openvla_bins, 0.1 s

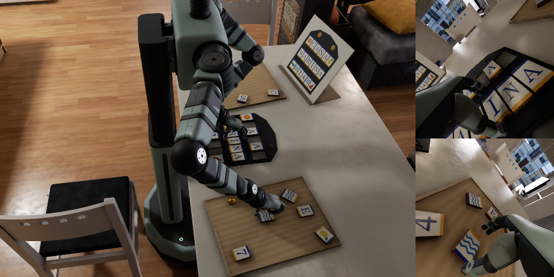R 207 254 1300, -1 68 73, 98 -15 15, 67, tips 13 0 105, 20 79 105, 5 79 105, -8 34 55. L 112 0 1568, 2 75 66, -98 13 -12, 67, tips 13 1 105, 20 -79 105, 5 -79 105, -8 -34 55. Base. Camera 1170, 0 -69 -73

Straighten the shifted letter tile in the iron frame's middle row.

128 128 128 128 128 128 211 128 128 128 128 128 128 128 128 128 128 128 128 127 129 129 128 128 128 197 128 124 129 128 130 129 128 130 128 128 128 128 128 128 128
